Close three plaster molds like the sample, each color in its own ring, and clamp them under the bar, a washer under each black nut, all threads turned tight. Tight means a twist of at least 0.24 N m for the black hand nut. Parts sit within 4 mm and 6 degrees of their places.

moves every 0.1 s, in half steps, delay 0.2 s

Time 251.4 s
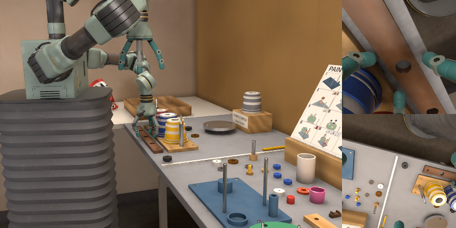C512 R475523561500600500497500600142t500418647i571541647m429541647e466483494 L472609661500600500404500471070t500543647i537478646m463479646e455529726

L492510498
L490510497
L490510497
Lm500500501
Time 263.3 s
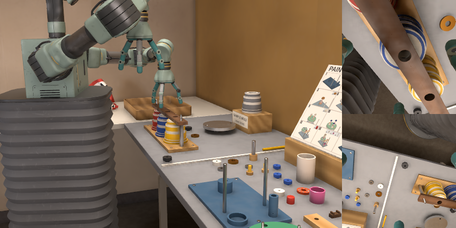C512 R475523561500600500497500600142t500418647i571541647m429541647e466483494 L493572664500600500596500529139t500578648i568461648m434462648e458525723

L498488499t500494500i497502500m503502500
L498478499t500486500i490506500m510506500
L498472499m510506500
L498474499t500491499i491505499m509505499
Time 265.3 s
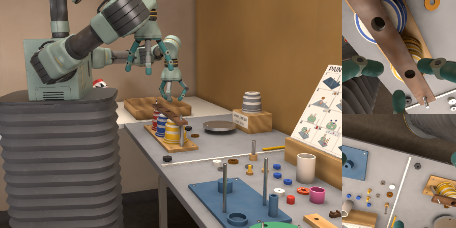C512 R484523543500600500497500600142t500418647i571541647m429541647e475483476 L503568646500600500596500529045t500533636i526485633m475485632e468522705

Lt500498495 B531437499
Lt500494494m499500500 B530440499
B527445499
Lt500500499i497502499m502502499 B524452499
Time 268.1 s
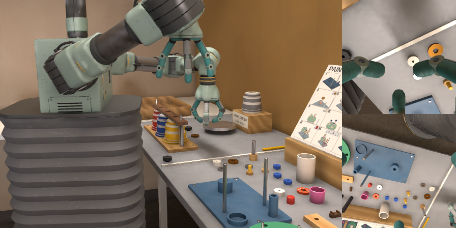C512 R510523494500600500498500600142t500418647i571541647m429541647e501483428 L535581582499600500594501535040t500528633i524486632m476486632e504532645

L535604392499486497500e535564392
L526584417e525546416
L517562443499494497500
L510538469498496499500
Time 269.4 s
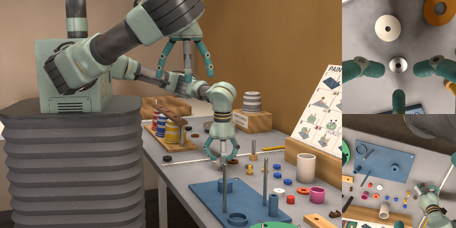C512 R510523494500600500498500600142t500418647i571541647m429541647e500483428 L544608556500600500589500545040t500528633i524486632m476486632e513548620

L499534502
L499532502
L499524502
L497518501
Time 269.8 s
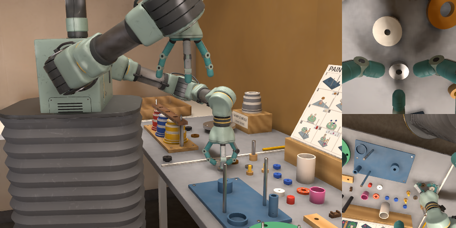C512 R510523494500600500498500600142t500418647i571541647m429541647e500483428 L543612556500600500589500545040t500528633i524486632m476486632e512551620

hold
hold
L497500501
hold
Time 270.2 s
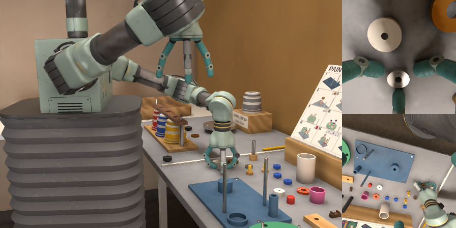C512 R510523494500600500498500600142t500418647i571541647m429541647e500483428 L544616556500600500589500545040t500528633i524486632m476486632e512553619

hold
Lt500495500i496502500m504502500
hold
Lm504502501
Lt500497501i497502501m503502501
Li497502501m504502501
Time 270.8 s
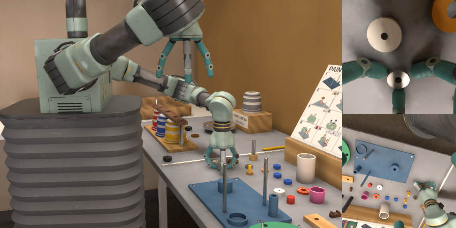C512 R510523494500600500498500600142t500418647i571541647m429541647e500483428 L544616556500600500589500545033t500524632i521487632m479487632e512553619

Lt500497500i496502500m504503500
Lt500497500i496503500m504503500
Lt500496500i496503500m504503500
Lt500501499i499501499m501501499
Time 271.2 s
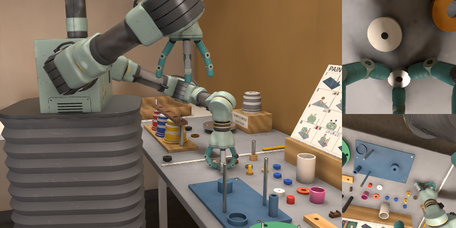C512 R510523494500600500498500600142t500418647i571541647m429541647e500483428 L544616556500600500589500545025t500521633i518489632m483490633e512553619

Lt500499498i497502497m504502497
Lt500498498i496502497
Lt500497499m505502498
hold
hold
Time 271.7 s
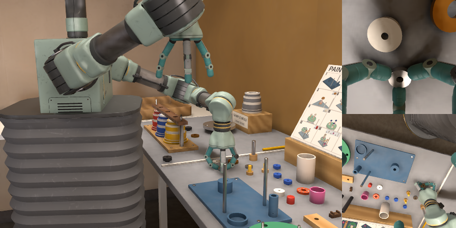C512 R510523494500600500498500600142t500418647i571541647m429541647e500483428 L544616556500600500589500545023t500521632i517490632m484491632e511553619

L497486501m504502498
L497472501
L497446501
L499422502
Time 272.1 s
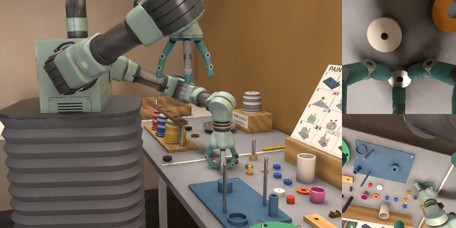C512 R510523494500600500498500600142t500418647i571541647m429541647e500483428 L544616556500600500589500545023t500521632i517490632m484491632e512553619

L496396507500498500500
L492376514500496500500
L485364528500492500500
L478362545500486500500
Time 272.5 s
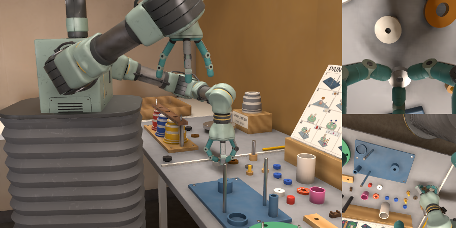C512 R510523494500600500498500600142t500418647i571541647m429541647e500483428 L544607557500600500589500545023t500520632i517490632m484491632e513547620

L471372568502480501500
L462386589502474501500
L455410610502468501500
L448430627500464500500
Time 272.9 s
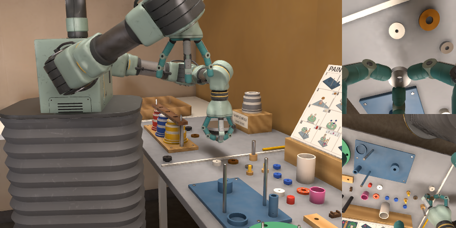C512 R510523494500600500498500600142t500418647i571541647m429541647e500483428 L541587562500600500586500550023t500520632i517490632m484491632e514535627

L442454643500460500500
L438470655500456500500
L433484664500454500500
L431490667501452503500i496503498m503503498
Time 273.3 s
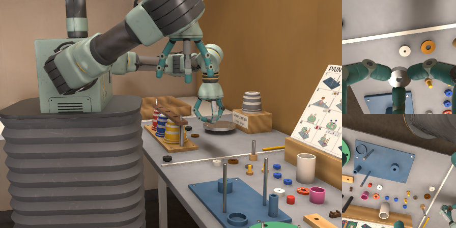C512 R510523494500600500498500600142t500418647i571541647m429541647e500483428 L535575579501600500577499564023t500520632i517490632m484491632e506528642

L430492666501450503500
L430494666501450503500
L431494667500450500500
L431494667500452500500
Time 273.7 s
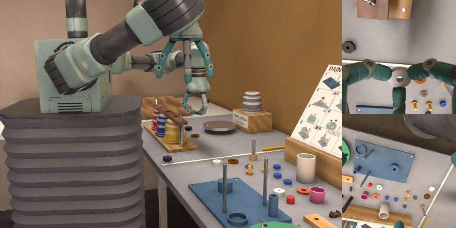C512 R510523494500600500498500600142t500418647i571541647m429541647e500483428 L525574603500600500559500581023t500521632i516491632m484491632e488527662

L431494667502452501500
L430494666502452501500
L431492667502450501500
L431492667503450499500
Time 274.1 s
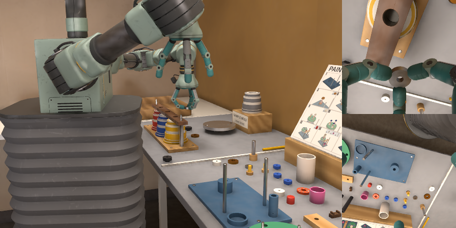C512 R510523495500600500498500600142t500418647i571541647m429541647e500483428 L516573628500600499537501593023t500521632i516491632m484491632e464524675

L431492667503450499500
L431492667503452499500
L430492666500452500500
L430492666500452500500
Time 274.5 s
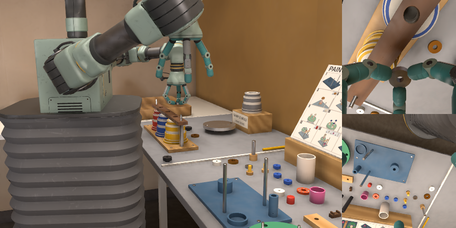C512 R510523495500600500498500600142t500418647i571541647m429541647e501483428 L506573653500600500512500599023t500521632i516491632m484491632e441519681

L430494666500452500500
L431494665503452499500t500497498i497502499
L434494658503454499500
L438492646503456499500
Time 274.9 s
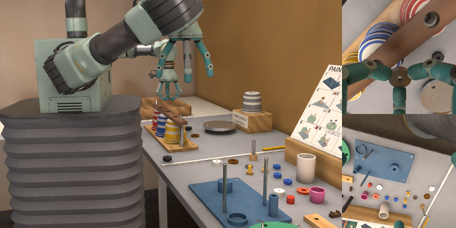C512 R510523495500600500498500600142t500418647i571541647m429541647e501483428 L496572678500600499487501599023t500521632i516491632m484491632e426513681

L448492624503462499500
L455492601502470501500
L467494575502478501500
L476494553502484501500
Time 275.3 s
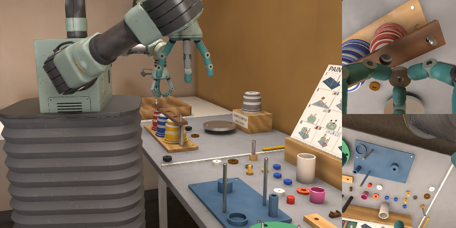C512 R510523495500600500498500600142t500418647i571541647m429541647e500483428 L487572701500600500465500594023t500521632i517491632m484491632e420510680

L486496531
hold
hold
L496496500
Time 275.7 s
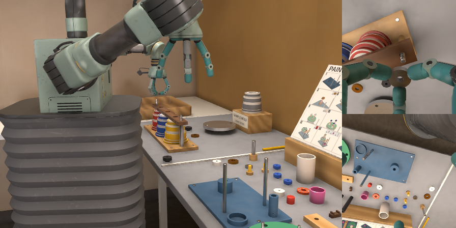C512 R510523495500600500498500600142t500418647i571541647m429541647e500483428 L483571711500600500456500590023t500521632i517491632m484491632e420510680

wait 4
L499496497
L500496496i497503498
hold
hold
